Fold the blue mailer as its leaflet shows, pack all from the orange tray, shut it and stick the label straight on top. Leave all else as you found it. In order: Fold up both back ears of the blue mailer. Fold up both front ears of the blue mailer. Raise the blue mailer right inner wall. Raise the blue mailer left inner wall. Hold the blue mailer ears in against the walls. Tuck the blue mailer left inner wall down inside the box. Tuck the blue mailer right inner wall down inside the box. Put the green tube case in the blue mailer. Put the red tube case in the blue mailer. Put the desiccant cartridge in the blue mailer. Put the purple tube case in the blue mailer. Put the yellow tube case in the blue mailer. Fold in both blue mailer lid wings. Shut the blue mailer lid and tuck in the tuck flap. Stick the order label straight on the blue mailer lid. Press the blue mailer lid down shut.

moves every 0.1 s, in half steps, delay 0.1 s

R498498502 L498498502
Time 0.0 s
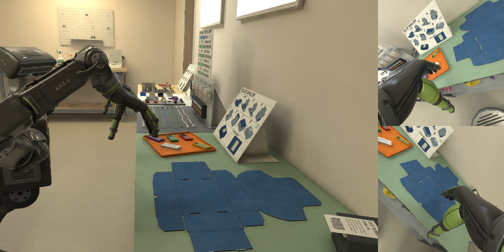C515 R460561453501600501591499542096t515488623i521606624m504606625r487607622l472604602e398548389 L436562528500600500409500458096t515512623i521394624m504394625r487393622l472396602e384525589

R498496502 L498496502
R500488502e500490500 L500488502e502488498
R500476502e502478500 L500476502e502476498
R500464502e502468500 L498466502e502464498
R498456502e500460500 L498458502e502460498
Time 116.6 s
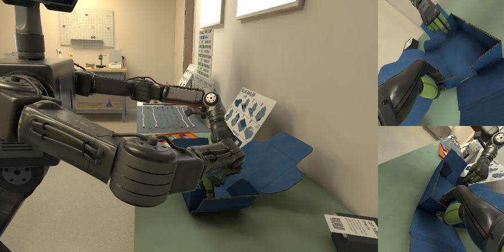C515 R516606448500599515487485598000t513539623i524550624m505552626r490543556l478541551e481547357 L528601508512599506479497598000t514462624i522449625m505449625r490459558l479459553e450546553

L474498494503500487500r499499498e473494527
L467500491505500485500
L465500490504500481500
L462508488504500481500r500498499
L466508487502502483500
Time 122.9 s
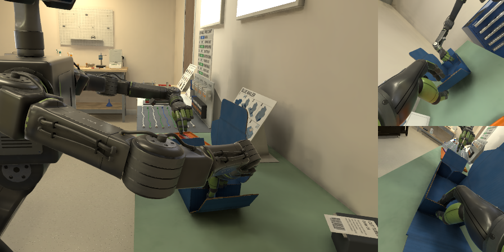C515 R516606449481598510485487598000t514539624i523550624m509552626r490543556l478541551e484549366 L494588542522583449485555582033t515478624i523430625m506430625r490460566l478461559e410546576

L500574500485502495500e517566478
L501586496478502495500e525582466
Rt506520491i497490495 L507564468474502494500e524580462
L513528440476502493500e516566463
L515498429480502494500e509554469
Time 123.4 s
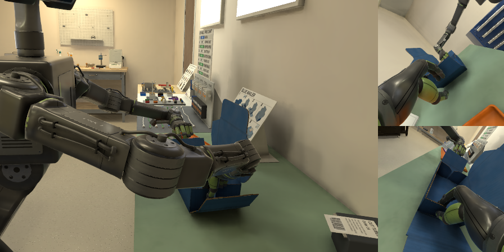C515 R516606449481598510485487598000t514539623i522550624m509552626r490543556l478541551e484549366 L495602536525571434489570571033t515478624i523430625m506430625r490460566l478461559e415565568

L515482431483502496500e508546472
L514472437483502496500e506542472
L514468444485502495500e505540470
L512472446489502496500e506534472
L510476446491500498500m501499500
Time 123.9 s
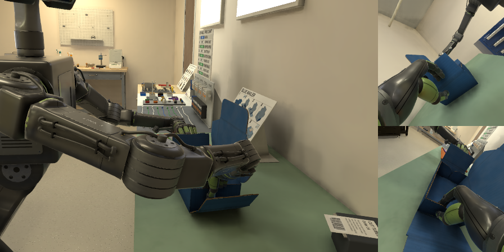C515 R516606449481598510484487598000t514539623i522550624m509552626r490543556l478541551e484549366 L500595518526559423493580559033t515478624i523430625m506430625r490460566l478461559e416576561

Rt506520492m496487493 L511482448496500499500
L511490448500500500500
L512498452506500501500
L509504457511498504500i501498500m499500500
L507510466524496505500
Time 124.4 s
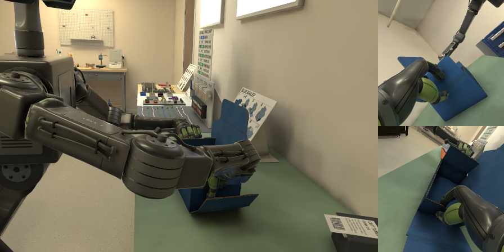C515 R516606449481598510484487598000t514539623i522550624m509551626r490543556l478541551e484549366 L503594507525561425492578562033t515478624i523430625m507429625r490460566l478461559e418578558

L505512476533496509500i501498501
L502512481539496510500
L502510483539496510500
L501514485537496508500
L501522487530496507500e511474512
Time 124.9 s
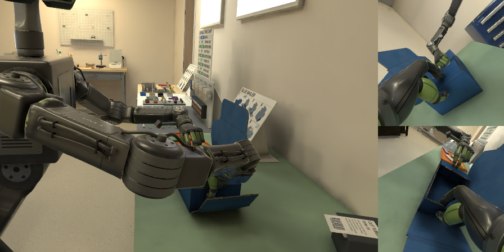C515 R516606449481598510484487598000t514539623i522550624m509551626r490543556l478541551e484549366 L503598503521584450485553583034t515478624i524428626m506429625r490460566l478461559e419571563

L500534490522496505500
L499540496513498503500i499501500
L500532502509500502500
L499518506509500502500i499503499m501502500
L498508509509498502500i500504499
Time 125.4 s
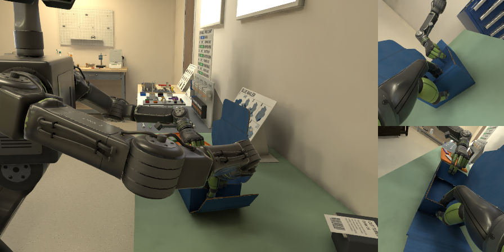C515 R516606449481598510484487598000t514539623i522550624m509551626r490543556l478541551e484549366 L504606503519591462482541589035t515478624i524427626m506428626r490460566l478461559e421570563

L498506511509498502500i500505499
Rt505520492i499491496 L498504509507500503500m500503499
hold
Li499505499
hold
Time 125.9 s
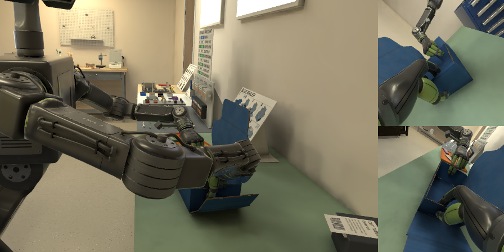C515 R516606449481598510484487598000t514539623i522550624m509551626r490543556l478541551e484549366 L503606504518592466481537591034t515478624i524428625m507429625r490460566l478461559e421569564

Lm499503500
hold
hold
Li500504500
Lt500496500i500500501m500501500
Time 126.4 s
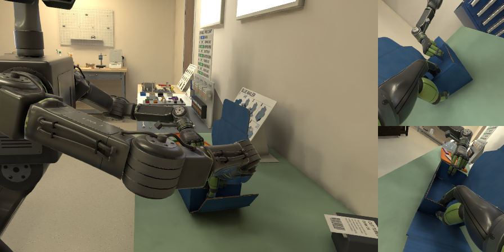C515 R516606449481598510484487598000t514539623i522550624m509551626r490543556l478541551e484549366 L503606504518592466481537591033t515478624i524429625m506430625r490460566l478461559e421569564

Ri499492496 Li500499500
Lt500496500m501500500
Lt500496500
Ri498493497
Lt500497500i500501500
Lt500497500
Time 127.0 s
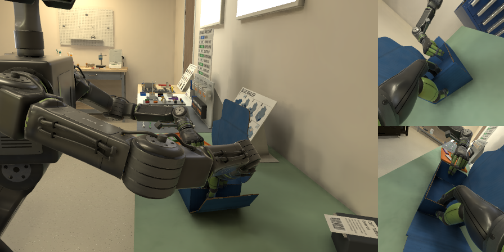C515 R516606449481598510484487598000t514539623i524550624m509552626r490543556l478541551e484549366 L503606504518592466481537591027t515469624i524427626m507428626r490460566l478461559e421569564

Lt500497500i500501500
Lt500497500i500501500m499502499
Lt500497500
Lm500501500
Lt499497500m500501500
hold
Lt500497500
Lt500497500
Lt500497499i499504499m500504499
Lt502486495i499510498m500509497r500500498l501500498
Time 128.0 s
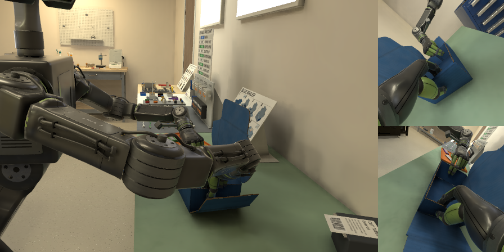C515 R516606449481598510484487598000t514539623i524550624m509552626r490543556l478541551e484549366 L503606504518592466481537591022t515464625i524426626m506427626r490460566l478461559e421569564

Lt503476489i498515497m499515495r500500497
Lt503473487i498515496m499515494r500500497l501500497
Li499511497m499512496r500500497
Lm500509497r500500497l501500498
Ll500500498
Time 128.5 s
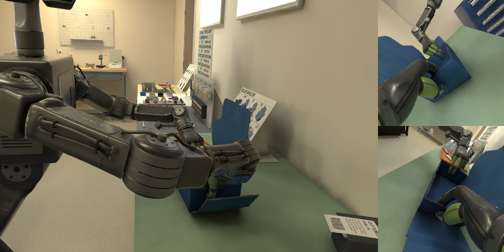C515 R516606449481598510484487598000t514539623i524550624m509552626r490543556l478541551e484548366 L503607505518592466481537591006t515457622i523436624m506436623r490460562l479461556e421569564

Lt503478490i499509498m500509497r500500497l500500498
Lm500510497l500500498
Lt503477489i499510497r500499497l500499498
Li499510497m499511496l500499498
hold
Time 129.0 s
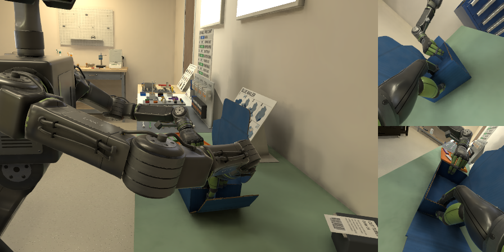C515 R516606449481598510484487598000t514539623i524550624m509552626r490543556l478541551e484549366 L503607505518592466481537591005t515456622i523437624m507436624r490459558l479460553e421569564

Rt506520492m496486492 Lt503477489r499499498l500499499
hold
hold
Rm498488494 L501496494r500498499l500499499
hold
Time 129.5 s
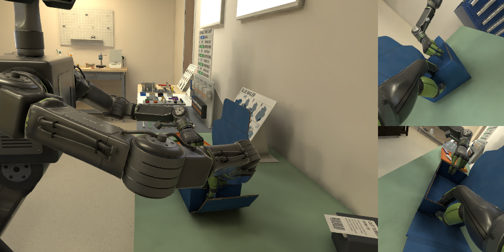C515 R516606449481598510484487598000t514539623i524550624m505552626r490543556l478541551e484549366 L503607505518592466481537591005t515456622i523437624m506436624r490458556l478459551e421569564

Rm500490495
Rm503491495
hold
Rt505519492m501488494
Rt504519493m499486493
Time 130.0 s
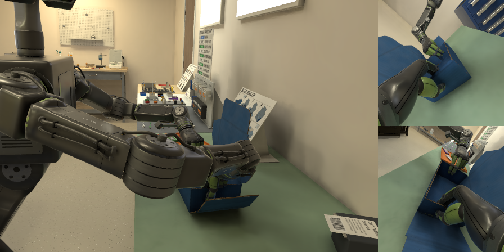C515 R516606449481598510484487598000t515539623i524551624m508553627r490543556l478541551e484549366 L503607505518592466481537591004t515456622i523437624m506436624r490457556l478458551e421569564

hold
Rm497485492 L499496494500500500500t503479490i499509497m500510496
L498502492506500501500t502483493i499507498m500508497
L498506492513498503500t501486495i499505499m500506498
L500508492517498504500t501488495i499504499m500505498
L500514492517498504500t501490496m500504499
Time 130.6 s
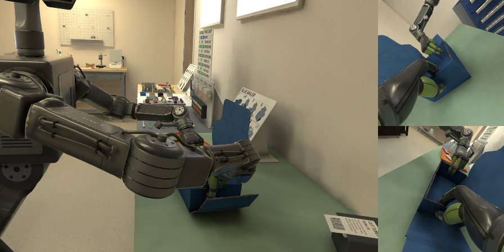C515 R516606449481598510484487598000t515539624i524550624m508553626r490543556l478541551e484549366 L503607505517595472479531593005t515456623i523436625m506436624r490457556l478458551e422567564

L500518492518498506500t501491496i500503499
L498524492520498508500t500492497
L498530492520500508500t501492497
L498536492519500510500i499504499
L496536493514500509500
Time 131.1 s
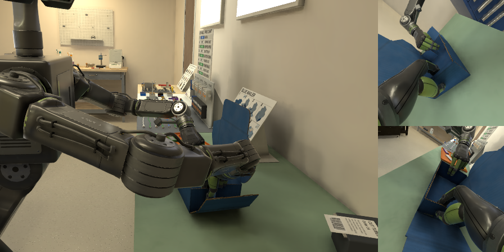C515 R516606449481598510484487598000t514539624i524550624m508553626r490543556l478541551e484549366 L504607505516598488477515596005t516456623i524436625m507435625r490458553l478458550e425564564

L497538495
hold
hold
L496536499509502512500t500494498i500503500m499504499
L494534501513500513500t500495498
Lt500496499i500503500m500503499
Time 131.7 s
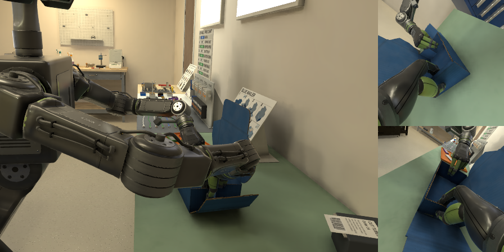C515 R516606449481598510485487598000t514539624i524550624m508553626r490543556l478541551e484549366 L504607506516598492476512596005t516455622i523435625m506435625r490458553l478458550e426563564

Lt500497499i500503499
Lt500498499
Li499502499
Lm499503499
Lt500498500r499499503
L494536501t500499500i500502500r500500501
L495538503i500501500m500501500
L493538506t500501500i500499500m501499500r500499500
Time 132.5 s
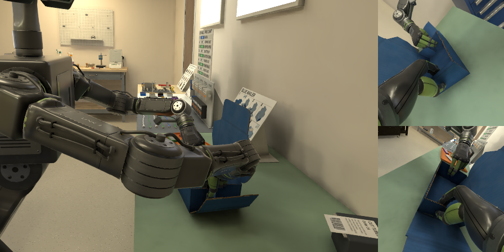C515 R516606449481598510484487598000t514539624i524551624m508552626r490543556l478541551e484549366 L504607506516598494476510596007t516456623i523434625m506434625r490458553l478458550e426563565

L493540506t500503500i500497500m501497500
hold
Lr500500501
Lt500502500i500502500m500502500
Li500505500m500505500r500500502
Li500505500
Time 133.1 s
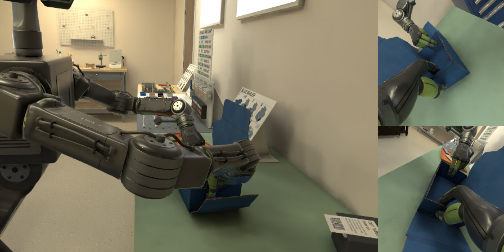C515 R516606449481598511484487598000t514539624i524551624m508552626r490543556l478541551e484549366 L504607506516599494476509597012t516459623i523432625m507432625r491458552l478458550e426563565

Rt505520492m496484491 L493538504t499501502i500499500m499500500r499501512l501503509
R498512498495500507500t505521491m496484490 L493532504t499501502i500499500r499501514
R500512498494500512500i497492496 L493526504t499500501
R500512498496500511500 L496520499t500496500
L497516495t500495498i499508499m500508498r500497506
